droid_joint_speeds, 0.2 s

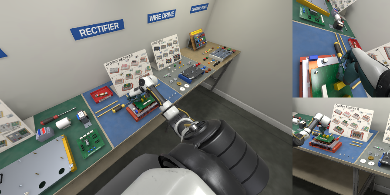R joints 19 29 89 59 -80 -47, 506 -316 79, 5 6 -100, 66 75 8, 5, tips 18 32 106, 18 63 108, 6 43 73, -10 41 62, -22 39 57. Torso joints 447. Base. Head -40 48. Camera 51 -56 699, 51 -43 -74, -64 -77 0

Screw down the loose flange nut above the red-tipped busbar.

[0.03, 0.00, -0.05, 0.04, -0.04, -0.08, 0.93, 0.000, 0.000, 0.000, 0.000, 0.000, 0.000, 0.000, 0.000, 0.000, 0.000, 0.000, 0.008, 0.000, 0.000, 0.000, 0.000, 0.000, 0.000, 0.00, 0.00, 0.00]
